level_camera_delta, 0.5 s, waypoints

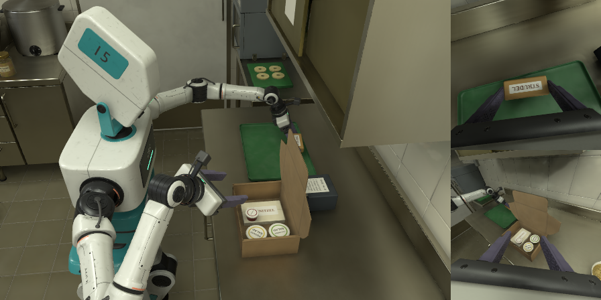R 15 707 753, 53 56 63, 62 25 -74, 78. L 306 1013 1374, 47 88 -2, -5 0 -100, 109. Base. Camera 1916, 0 61 79, 100 0 0

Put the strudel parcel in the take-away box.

R654597463463448498470 L393454371499562500485 B500500500
